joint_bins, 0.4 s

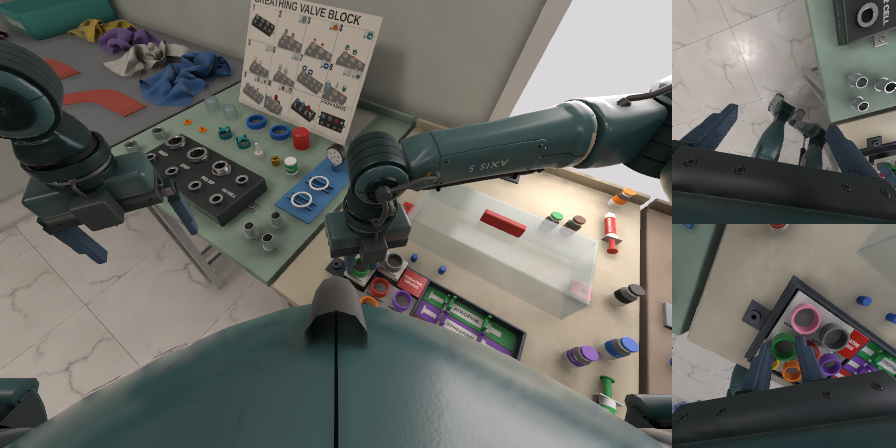R joints 90 25 -100 119 -95 81 84, 334 -42 910, 0 1 -100, 19 -98 -1, 29. L joints 99 72 -92 133 97 -94 85, 325 269 998, -1 1 -100, 41 -91 -1, 110. Torso joints 393. Base. Head 0 52. Camera 104 0 1314, 62 0 -79, 0 -100 0

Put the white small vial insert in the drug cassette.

125 128 125 127 123 126 128 45 128 128 128 128 128 128 128 255 128 128 128 128 128 128
